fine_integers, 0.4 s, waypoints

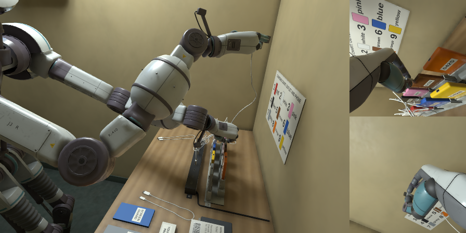R 967 -75 660, 70 72 -1, 72 -70 -1, 2, tips 24 42 133, 27 73 136, 9 56 78. L 937 -35 217, 29 59 -75, -95 26 -16, 0, tips 21 -48 152, 24 -69 155, 9 -55 79. Base. Camera 610 -799 718, 10 89 -44, 99 -10 2
96673,-7464,66006,-17662,-7345,-17362,186,2439,4208,13332,2673,7291,13567,871,5577,7818,93690,-3489,21699,-15520,19134,3821,0,2135,-4764,15248,2446,-6910,15472,896,-5547,7878,0,0,0

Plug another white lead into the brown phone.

96693,-7477,66004,-17663,-7343,-17362,0,2501,5001,12949,2816,6558,13209,868,5580,7810,93532,-3670,21347,-15609,19072,3859,0,2426,-6107,14775,2656,-5469,14953,894,-5546,7865,2,10,-1
